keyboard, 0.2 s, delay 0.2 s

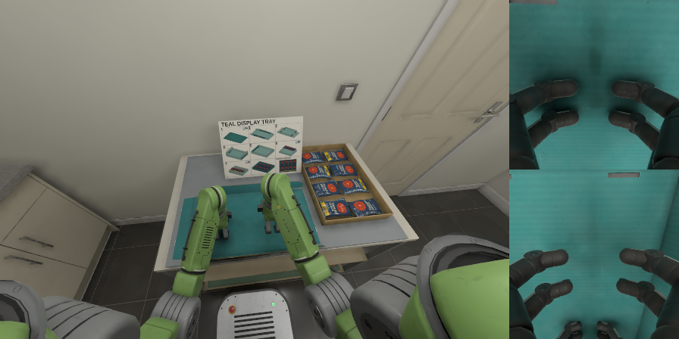R 61 677 299, -1 100 1, 12 1 -99, 49, tips 19 -32 131, 18 33 131, -18 32 131, -18 -32 131. L -138 735 292, 0 100 2, -11 -2 99, 31, tips 18 24 130, 18 -24 129, -18 -24 129, -18 24 130. Base. Camera 743, 0 76 65, 100 0 0

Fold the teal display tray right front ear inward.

R> d46 r1 s19 l4 x1 L> middle 0 0 2 ring 0 0 2
